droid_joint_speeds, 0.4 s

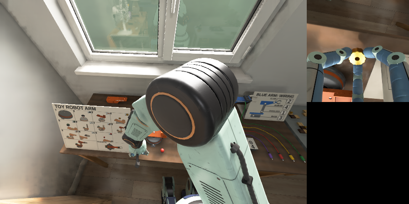R joints -49 30 124 -22 20 0, 227 309 34, 0 1 -100, 36 93 1, 23, tips 0 -20 146, 17 10 145, -16 9 146. Torso joints 202. Base. Camera 52 215 724, 62 4 -78, 6 -100 0

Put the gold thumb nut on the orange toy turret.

[0.30, -0.29, -0.08, 0.31, 0.31, -0.34, 0.94, 0.000, 0.000, 0.000, 0.000, 0.000, 0.000, 0.000, 0.000, 0.000, 0.000, 0.000, 0.000, 0.000]
